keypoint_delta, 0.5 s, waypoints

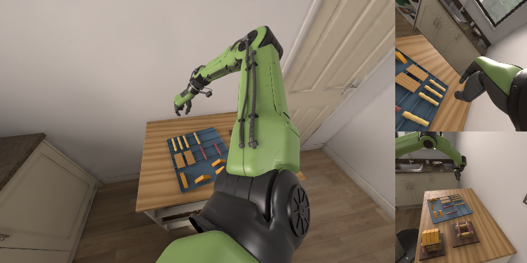R -80 447 566, -7 99 15, -93 -1 -36, 13, tips 15 27 124, 15 66 125, 6 44 74, -10 40 66. Base. Head -52 46. Camera 706, 0 72 69, 100 0 0

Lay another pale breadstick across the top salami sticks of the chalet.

R500624501495500498503500501t500500501i500500500m500500500r500500500
